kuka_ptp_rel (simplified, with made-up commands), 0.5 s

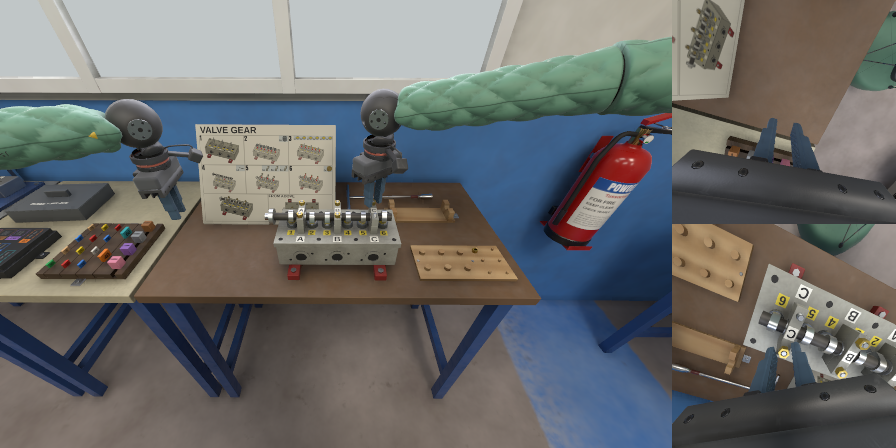R joints -66 143 68 114 104 -77 -144, 690 -92 163, 0 0 -100, -58 81 0, 21. L joints 117 68 -115 118 -82 85 -37, 657 389 151, 0 -1 -100, -100 -9 0, 21. Torso joints 562. Base. Head 0 39. Camera 147 2 532, 77 0 -64, 0 -100 0

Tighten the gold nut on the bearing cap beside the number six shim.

R: PTP_REL {A1 -0.03, A2 0.05, A3 -0.05, A4 -0.05, A5 0.00, A6 -0.05, A7 -1.36}
R: GRIP(0.0)
